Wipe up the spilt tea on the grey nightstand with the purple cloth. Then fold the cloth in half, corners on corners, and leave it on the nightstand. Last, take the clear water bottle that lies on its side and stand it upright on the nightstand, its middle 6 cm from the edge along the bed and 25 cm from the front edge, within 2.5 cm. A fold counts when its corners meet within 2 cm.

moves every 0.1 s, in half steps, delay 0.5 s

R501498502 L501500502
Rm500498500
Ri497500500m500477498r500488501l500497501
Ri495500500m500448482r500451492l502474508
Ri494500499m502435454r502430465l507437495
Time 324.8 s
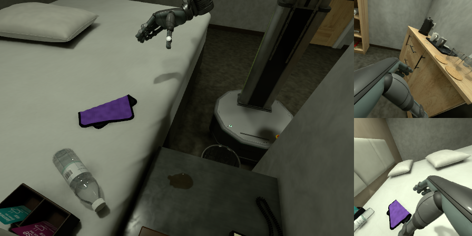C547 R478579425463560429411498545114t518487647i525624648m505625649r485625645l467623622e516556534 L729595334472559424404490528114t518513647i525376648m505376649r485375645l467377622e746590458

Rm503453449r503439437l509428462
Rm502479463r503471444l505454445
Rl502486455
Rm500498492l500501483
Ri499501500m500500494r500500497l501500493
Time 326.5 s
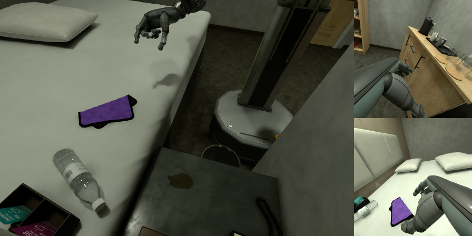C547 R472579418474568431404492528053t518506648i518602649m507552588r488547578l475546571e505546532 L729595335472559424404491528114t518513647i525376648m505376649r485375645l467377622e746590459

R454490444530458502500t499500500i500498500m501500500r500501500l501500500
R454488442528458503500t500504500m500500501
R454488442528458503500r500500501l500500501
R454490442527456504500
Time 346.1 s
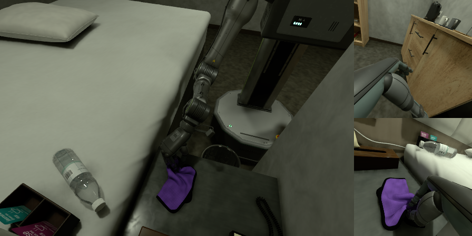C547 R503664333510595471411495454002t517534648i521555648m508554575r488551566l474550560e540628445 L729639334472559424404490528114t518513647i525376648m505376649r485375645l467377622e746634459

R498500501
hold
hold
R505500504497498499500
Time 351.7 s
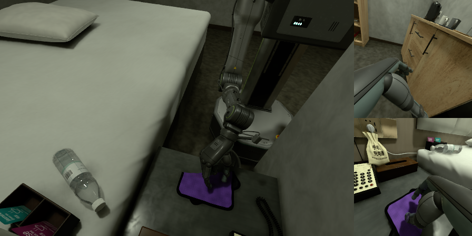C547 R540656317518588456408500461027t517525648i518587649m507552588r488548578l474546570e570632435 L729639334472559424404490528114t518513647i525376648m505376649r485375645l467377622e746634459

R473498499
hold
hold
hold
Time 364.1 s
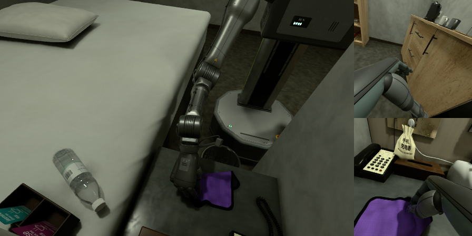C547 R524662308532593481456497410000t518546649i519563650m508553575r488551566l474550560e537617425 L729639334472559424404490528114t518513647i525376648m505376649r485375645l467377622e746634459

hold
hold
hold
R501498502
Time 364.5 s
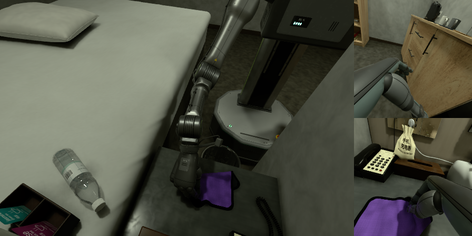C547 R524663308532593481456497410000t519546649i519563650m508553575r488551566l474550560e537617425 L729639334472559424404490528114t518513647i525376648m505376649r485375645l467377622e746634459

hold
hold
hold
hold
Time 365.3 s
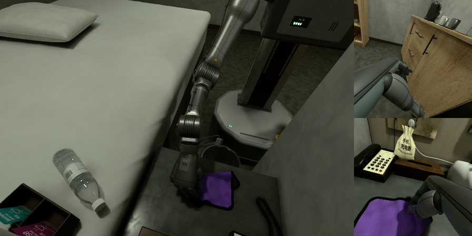C547 R524662308532593481456497410000t518546649i519563650m508553575r488551566l474550560e537617425 L729639334472559424404490528114t518513647i525376648m505376649r485375645l467377622e746634459

Rt499476500i495524499m500500507l500499503
Rt500487500i498512499m500499504l500500502
Rt500496500i499502499m500499504r500500502
Rt500501500i500498500m500500502r500500502
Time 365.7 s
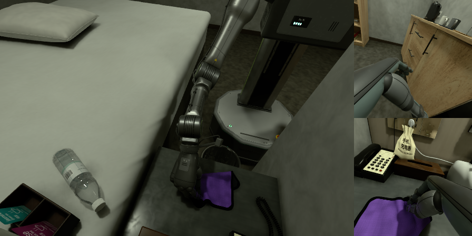C547 R524662308532593481456497410000t520547648i524564650m508553578r488551568l474549562e537617425 L729639334472559424404490528114t518513647i525376648m505376649r485375645l467377622e746634459

R501494502r500500502l501500502
R501486502r500500502
R507476503500502500500t500504500i501498500r500499502l501499502
R514464500500506500500t500501500i500499500
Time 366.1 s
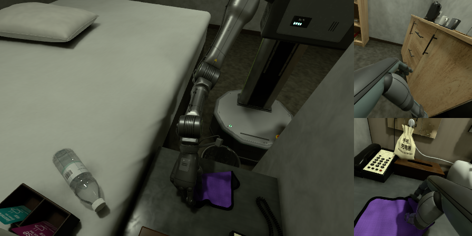C547 R524662308532593481456497410028t518524648i518587649m508551587r488549574l474547567e537617425 L729639334472559424404490528114t518513647i525376648m505376649r485375645l467377622e746634459

R529458497502514499500r500499501
R543460493502522499500
R557472491503532498500
R568488491503540498500t500499500
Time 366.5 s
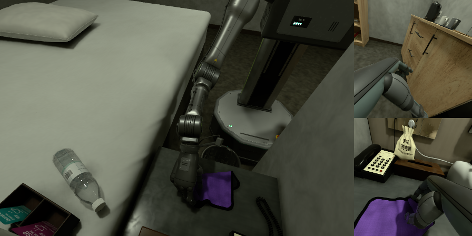C547 R524661308532593481456497410026t518525648i518586649m508552588r488549577l475547570e537617425 L729639334472559424404490528114t518513647i525376648m505376649r485375645l467377622e746634459

R577500490505544497500
R582508489505548497500
R579508489503546498500
R573508490503544498500
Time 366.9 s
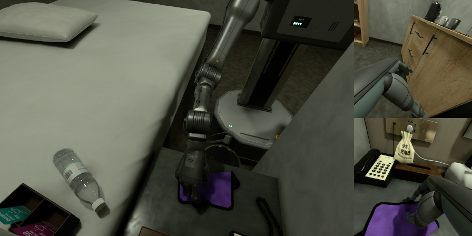C547 R528656307531593479448498414024t518526648i518585649m508552588r488548578l475546571e539619425 L729639334472559424404491528114t518513647i525376648m505376649r485375645l467377622e746634459

R559506492503536498500
R544506495502528499500
R529504497502518499500
R516502499
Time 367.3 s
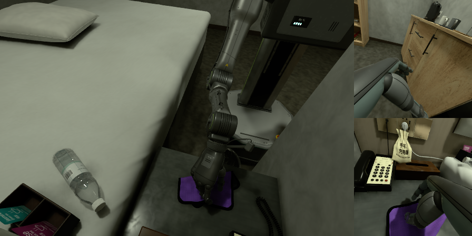C547 R540656305527593474429501429025t518526648i518585649m508552588r488548578l475546571e553622423 L729639334472559424404490528114t518513647i525376648m505376649r485375645l467377622e746634459

hold
hold
hold
R499504503
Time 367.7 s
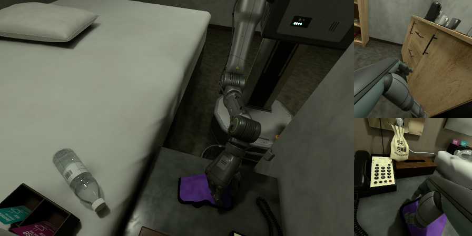C547 R549657304523593470417503445025t518526648i518585649m508552588r488548578l475546571e566624420 L729639334472559424404490528114t518513647i525376648m505376649r485375645l467377622e746634459

R498514504
R496526505
R496534508
R494532506
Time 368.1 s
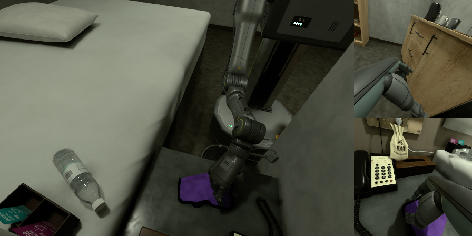C547 R550657304522593470415503447025t518526648i518585649m508552588r488548578l475546571e569623419 L729639334472559424404490528114t518513647i525376648m505376649r485375645l467377622e746634459

R497528507
R498516504
hold
Ri500501500
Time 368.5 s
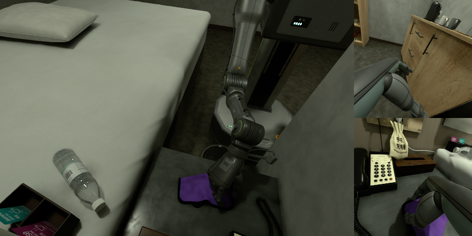C547 R550660304522593470415503447025t518526648i518585649m508552588r488548578l475546571e569624419 L729639334472559424404490528114t518513647i525376648m505376649r485375645l467377622e746634459

hold
hold
hold
Ri499502501
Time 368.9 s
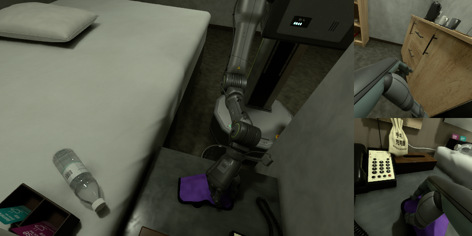C547 R550664304522593470415503447025t518526648i518585649m508552588r488548578l475546571e569625420 L729639334472559424404490528114t518513647i525376648m505376649r485375645l467377622e746634459

R499506503
hold
R499508503
hold
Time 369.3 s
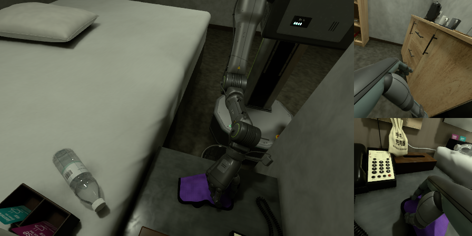C547 R549664304522593469415502447025t518526648i518585649m508552588r488548578l475546571e569625421 L729639334472559424404490528114t518513647i525376648m505376649r485375645l467377622e746634459

Ri499503501
hold
hold
Ri499504500
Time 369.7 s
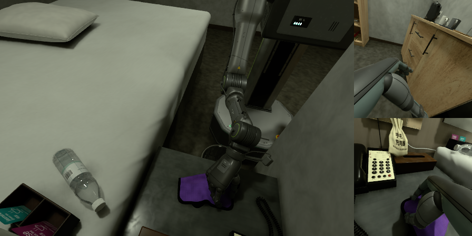C547 R549664304522593469415502447025t518526648i518585649m508552588r488548578l475546571e569625421 L729639334472559424404490528114t518513647i525376648m505376649r485375645l467377622e746634459

hold
hold
Ri499505500
Rt500503500i500498500
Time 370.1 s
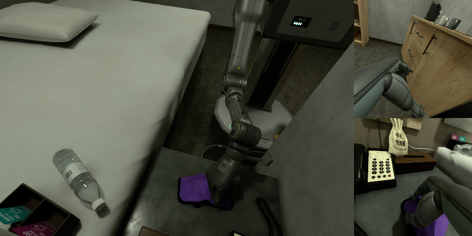C547 R549664304522593469415502447025t518526648i518584650m508552588r488548578l475546571e569625421 L729639334472559424404490528114t518513647i525376648m505376649r485375645l467377622e746634459

Rt500505500i500497500
hold
Rt500504500i500497500
R502506503t500504500i500496500
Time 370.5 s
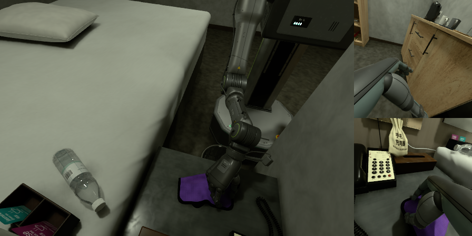C547 R549664304522593469415502447025t518525648i518584649m508552589r488548578l475546571e569625421 L729639334472559424404490528114t518513647i525376648m505376649r485375645l467377622e746634459

Rt500504500
Rt499504500
R502508503t499504500i499496500
Rt499504500
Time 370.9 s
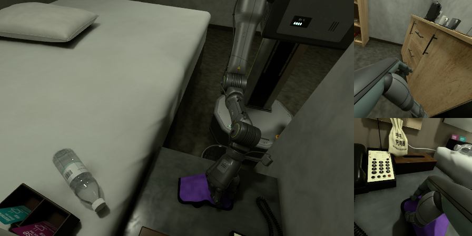C547 R549664304522593469415502447020t518530648i518583649m508552588r488548578l475546571e569625421 L729639334472559424404490528114t518513647i525376648m505376649r485375645l467377622e746634459

Rt500504500i500496500
Rt500504500i500495500
Rt500504500i500495500
R501506504t500504500i500495500
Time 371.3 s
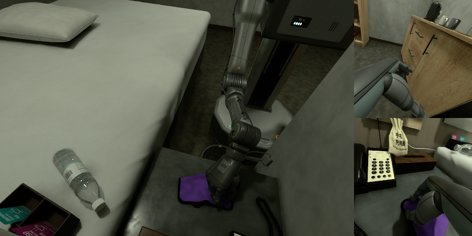C547 R549664304522593469415502447015t518534648i518581649m508552588r488548578l475546571e569625421 L729639334472559424404490528114t518513647i525376648m505376649r485375645l467377622e746634459

Rt500504500i500494500
R501508504t500505500i500494500
Rt500505500i501494500
Rt500505500i501494500
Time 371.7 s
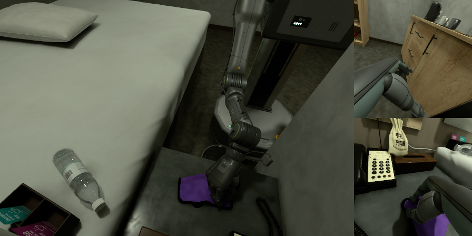C547 R549664304522593469415502447009t518538648i518578649m508552588r488548578l475546571e569625421 L729639334472559424404490528114t518513647i525376648m505376649r485375645l467377622e746634459

Rt500505500i501494500
Rt499505500i500494500
Rt499505500i500493500
Rt500507499i500498499
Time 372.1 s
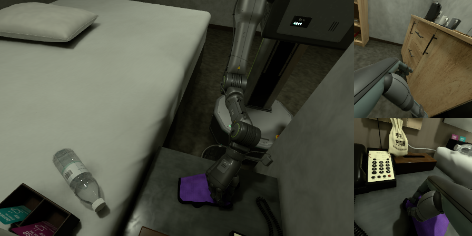C547 R549664304522593469415502447001t518543648i519572650m508552588r488548578l475546571e569625421 L729639334472559424404490528114t518513647i525376648m505376649r485375645l467377622e746634459

R502508503t500507498i501492498
Rt501516495i502485495m500500497r500500498l500501498
Rt502523492i504478492m500500496r500500496l501500497
R501506504t502526491i504476491
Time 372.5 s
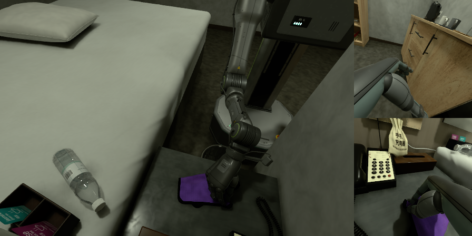C547 R549664304522593469415502447000t518547649i519568651m508552588r488548578l475546571e569625421 L729639334472559424404490528114t518513647i525376648m505376649r485375645l467377622e746634459

Rm500500496r500500497l501501497
Ri501477491m500500496r500500497l501501497
Rt500527491m500500496r500500497
Rm500500496r500500497l500500497
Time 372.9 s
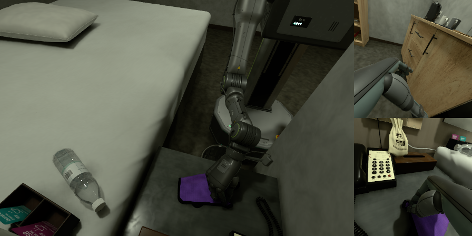C547 R549664304522593469415503447000t518546650i519565650m508552587r488548577l475547570e569625420 L729639334472559424404490528114t518513647i525376648m505376649r485375645l467377622e746634459

Rm500500496r500501497l500500497
Rr499501497
R499498503m500500497r499501497l500501498
R501494504500498500500m500501497
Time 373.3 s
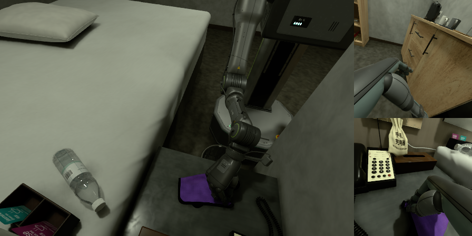C547 R550664304522593470415503447000t519547650i521564650m508552582r489548573l475547566e569625421 L729639334472559424404490528114t518513647i525376648m505376649r485375645l467377622e746634459

R503484505500494500500r500501498l500501499
R508468504500490500500m500501499r500502498l500501499
R513450506501486502500
R520438508500484500500l500501499
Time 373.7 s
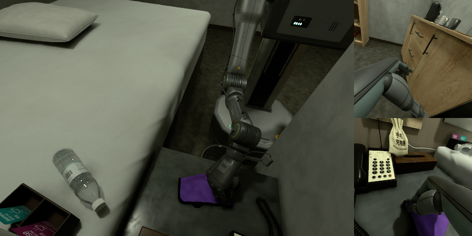C547 R550664304522593470415503447000t518548650i519565650m508552577r488549569l475547563e569624420 L729639334472559424404490528114t518513647i525376648m505376649r485375645l467377622e746634459

R525436510502482499500r500501499
R527440511502482499500
R525450510500484500500
R520462508500486500500
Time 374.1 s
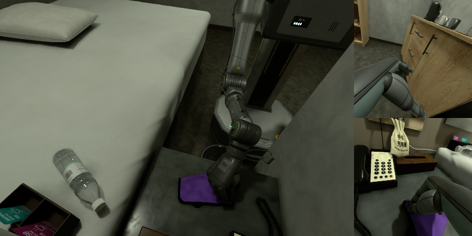C547 R550661305523593471417503444000t518548650i519565650m508553575r488550567l474549561e569625421 L729639334472559424404490528114t518513647i525376648m505376649r485375645l467377622e746634459

R514474507
hold
hold
hold
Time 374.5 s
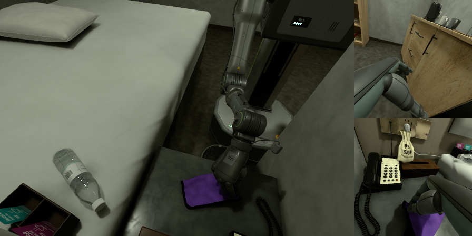C547 R554651306526593473423503437000t518547650i519565650m508553575r488551566l474550560e569624421 L729639334472559424404490528114t518513647i525376648m505376649r485375645l467377622e746634459

hold
hold
hold
hold
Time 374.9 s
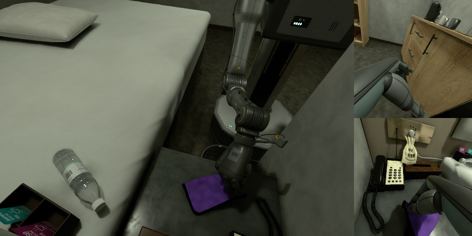C547 R557648307527593475426503433000t518547650i519565650m508553575r488551566l474550560e569624420 L729639334472559424404490528114t518513647i525376648m505376649r485375645l467377622e746634459

R496498508500496500500
R492498517500490500500
R487500530500482500500
R482502545500476500500
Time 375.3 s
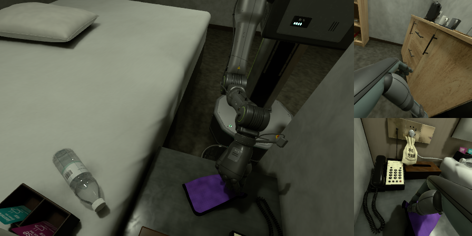C547 R557647307527593475426503433000t518547650i519565650m508553575r488551566l474550560e569624420 L729639334472559424404490528114t518513647i525376648m505376649r485375645l467377622e746634459

R477508559499468498500
R474514565499462498500
R474520565501460497500
R479522559501462497500
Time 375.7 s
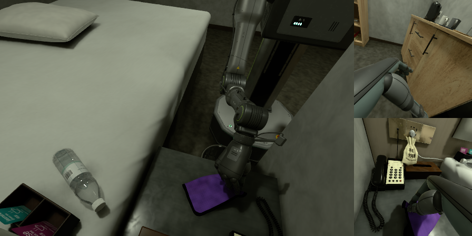C547 R556647308528593476428503431000t518547650i519565650m508553575r488551566l474550560e568625421 L729639334472559424404490528114t518513647i525376648m505376649r485375645l467377622e746634459

R485520546501470497500
R489516534500478500500
R493508519500486500500
hold
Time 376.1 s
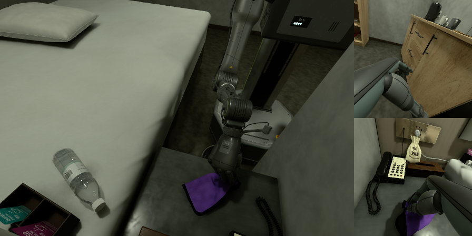C547 R553649317531593481441503419000t518547650i519564650m508553575r488551566l474550560e561628428 L729639334472559424404490528114t518513647i525376648m505376649r485375645l467377622e746634459

hold
hold
hold
R496494505500502500500
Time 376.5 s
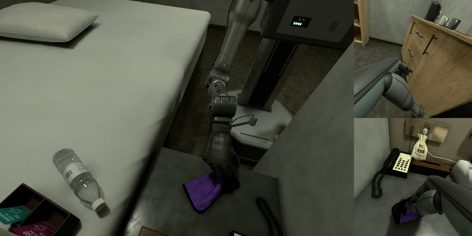C547 R551652325534593486455503411000t518547650i519564650m508553575r488551566l474550560e554629436 L729639334472559424404490528114t518513647i525376648m505376649r485375645l467377622e746634459

R491486508
R481476515500506500500
R472470523500508500500
R461470531500512500500
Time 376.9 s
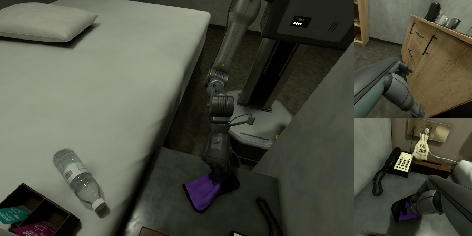C547 R551653325535593487457504410000t518547650i519564650m508553575r488551566l474550560e552629437 L729639334472559424404490528114t518513647i525376648m505376649r485375645l467377622e746634459

R452476536500512500500
R449488536500512500500
R451500535500510500500
R459508529500508500500
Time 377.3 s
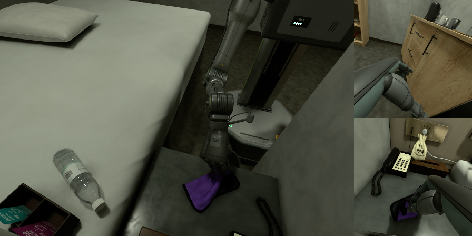C547 R549651327534593487455504411000t518547650i519564650m508553575r488551566l474550560e551629437 L729639334472559424404490528114t518513647i525376648m505376649r485375645l467377622e746634459

R469510523500506500500
R480506513
hold
hold
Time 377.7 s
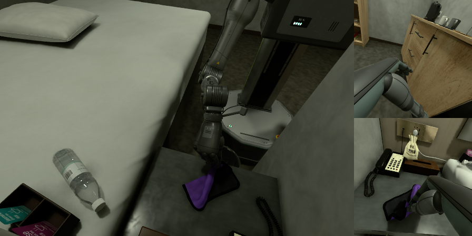C547 R542648332533593484449504414000t518547650i519564650m508553575r488551566l474550560e546629442 L729639334472559424404490528114t518513647i525376648m505376649r485375645l467377622e746634459

R499500503
hold
hold
R506500498500498500500
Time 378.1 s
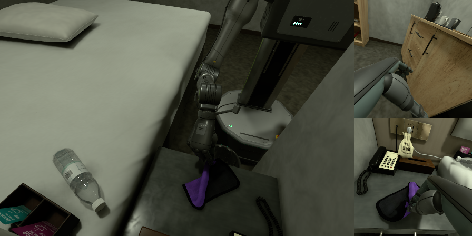C547 R537649335533593483446504416000t518548650i519564650m508553575r488551566l474550560e542629446 L729639334472559424404490528114t518513647i525376648m505376649r485375645l467377622e746634459

R513502494500496500500
R523504485500492500500
R533508478500488500500
R546514472500482500500
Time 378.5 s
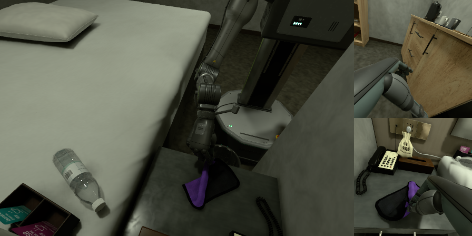C547 R536649335533593483446504416000t518548650i519564650m508553575r488551566l474550560e541629447 L729639334472559424404490528114t518513647i525376648m505376649r485375645l467377622e746634459

R553518467499480498500
R555522464497478499500
R555524464498480501500
R552528466500482500500
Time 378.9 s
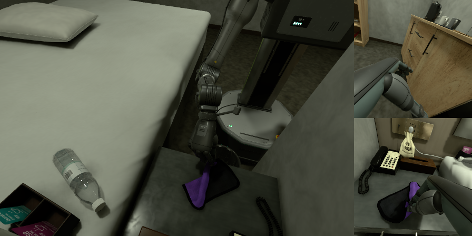C547 R539650334533593484448504414000t518547650i519564650m508553575r488551566l474550560e543629446 L729639334472559424404490528114t518513647i525376648m505376649r485375645l467377622e746634459

R548532468500486500500
R542532472500490500500
R537530480
R527524487
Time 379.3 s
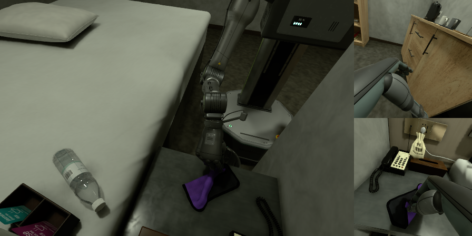C547 R547653329535593488458504409000t518547650i519564650m508553575r488551566l474550560e548629441 L729639334472559424404490528114t518513647i525376648m505376649r485375645l467377622e746634459

R519516492
R509510496
hold
hold
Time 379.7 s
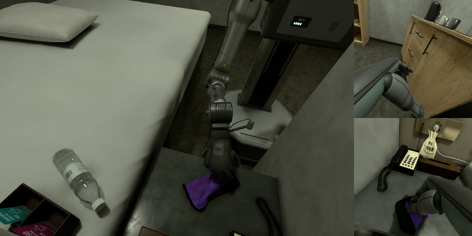C547 R554659324536593491466504406000t518547650i519564650m508553575r488551566l474550560e553629436 L729639334472559424404490528114t518513647i525376648m505376649r485375645l467377622e746634459

hold
hold
R502502503
R505506504
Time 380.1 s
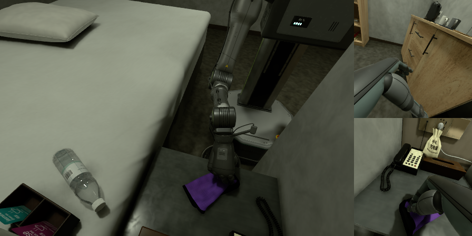C547 R557662322536593491466504406000t518547650i519564650m508553575r488551566l474550560e557630434 L729639334472559424404490528114t518513647i525376648m505376649r485375645l467377622e746634459

R505506504
hold
hold
hold
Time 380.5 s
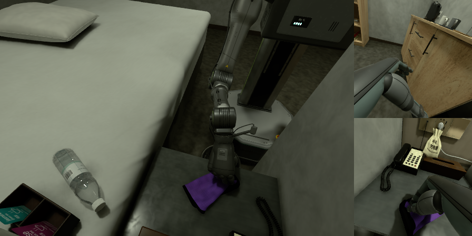C547 R557662322536593491466504406000t518547650i519564650m508553575r488551566l474550560e557630434 L729639334472559424404490528114t518513647i525376648m505376649r485375645l467377622e746634459

hold
hold
hold
hold
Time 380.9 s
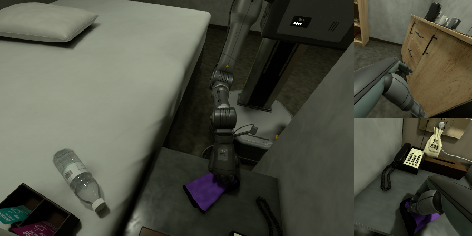C547 R558663322536593491466504406000t518547650i519564650m508553575r488551566l474550560e558630435 L729639334472559424404490528114t518513647i525376648m505376649r485375645l467377622e746634459

Rt502525491i504477491r499500500
Rt501511495i502490496m500499504r500499502l501498502
Rt500490498i499512500m500498509r500498508l501498506
Rt500482499i499515499m500499508r500498507l501497508
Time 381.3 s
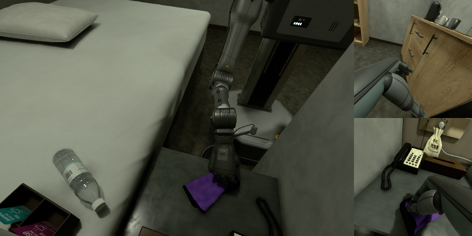C547 R558663322536593491466504406000t518548650i519564650m508553575r488551566l474550560e558630435 L729639334472559424404490528114t518513647i525376648m505376649r485375645l467377622e746634459

Rt499477499i498521499m500501506l501498508
Rt499483499i498520498m500502504r500498504
Rt500493499i499516498m500500503r500498504
Rt500499500i499511499m500500502r500499503
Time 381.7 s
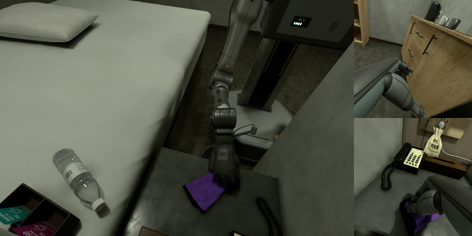C547 R558663322536593491466504406000t518547649i520565651m508552577r488550567l474549561e558630435 L729639334472559424404490528114t518513647i525376648m505376649r485375645l467377622e746634459

R501496502i499508500m500499502r500501503
R501486502t501509500i501497501r500501501
R503474501t501515498i502486500m500500497r500501498l500501498
R502462496500504500500t501521495i502479498m500500496r500500496l501500497
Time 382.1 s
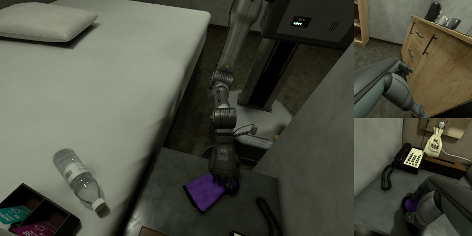C547 R558663322536593491466504406026t517525648i518587648m508553586r488548575l475546570e558630435 L729639334472559424404490528114t518513647i525376648m505376649r485375645l467377622e746634459

R501454490500510500500t501515496i502483498l501501497
R496454483499520498500t499487502i499504502m500500503r500500503l500500502
R492460477500528500500t499481504m500500503r500500503l500500502
R486474471500538500500i498510502
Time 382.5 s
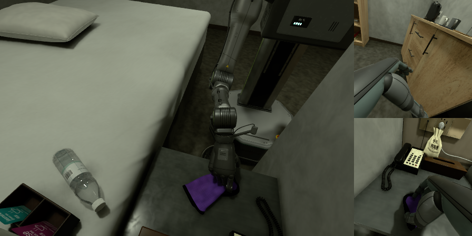C547 R558662322536593491466504406025t518529648i518593648m508552588r488548578l475546571e558630435 L729639334472559424404490528114t518513647i525376648m505376649r485375645l467377622e746634459

R482486466498544501500i499503500m500500502r500500501l500500501
R481496464498548501500
R480498463498550501500
R479500461499552503500
